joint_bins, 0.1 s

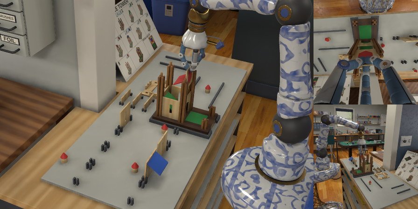R joints 44 10 23 99 -3 69 -79, 444 -170 245, 4 0 -100, 53 85 2, 0, tips 0 -8 146, 6 1 145, -8 5 147. Torso joints 528. Base. Camera 36 1105 991, 32 -76 -57, -91 -41 4

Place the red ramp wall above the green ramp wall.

127 130 128 133 127 121 129 20 128 129 127 127 128 127 129 127 127 128 128 128 128
